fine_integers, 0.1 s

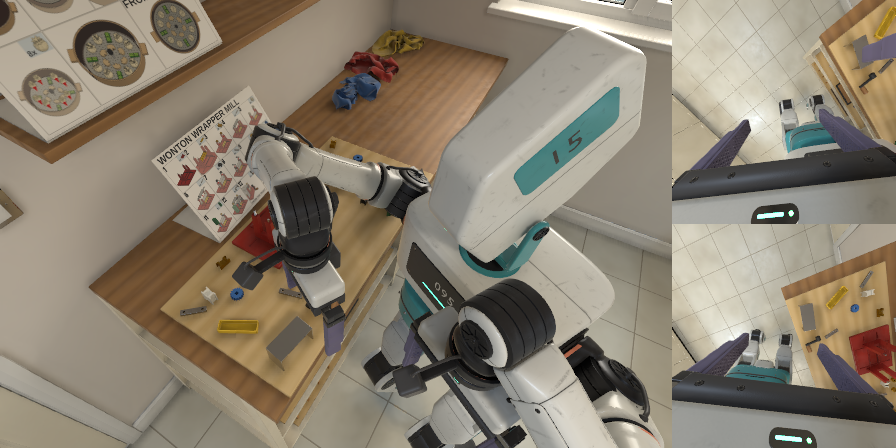R 365 -81 1196, 0 0 -100, 0 -100 0, 128. L 274 137 1206, 0 0 -100, 0 -100 0, 128. Base. Camera 475 191 1773, -32 -56 -77, -87 50 0
36483,-8066,119639,-31395,12,12,12800,27389,13703,120639,31406,8,-33,12800,0,0,0

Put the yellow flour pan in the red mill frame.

36377,-8073,119677,-31403,11,-10,12800,27277,13691,120673,31405,9,3,12800,3869,-110,-390
